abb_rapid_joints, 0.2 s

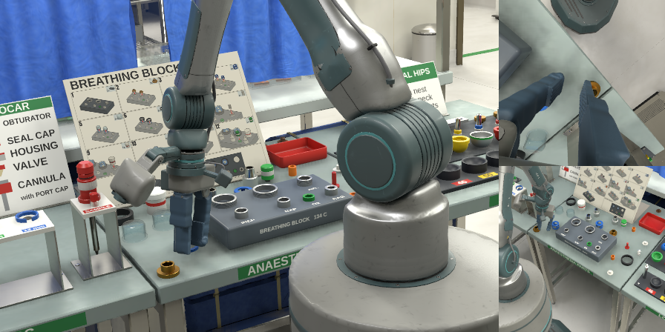R joints -27 30 127 25 27 -33, 378 232 43, -12 16 -98, -59 78 20, 31. Torso joints 161. Base. Camera -941 559 673, 89 -31 -34, -35 -93 -6
MoveAbsJ [-27.0,30.4,126.6,25.3,27.3,-32.8], vmax, fine, tool0;
g_MoveTo 31.0;
Set_torso [160.7];
Set_base [0.0,0.0,0.0];

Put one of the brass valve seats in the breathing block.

MoveAbsJ [-30.7,30.6,125.7,24.5,27.8,-33.2], vmax, fine, tool0;
Set_base [0.2,0.1,0.0];
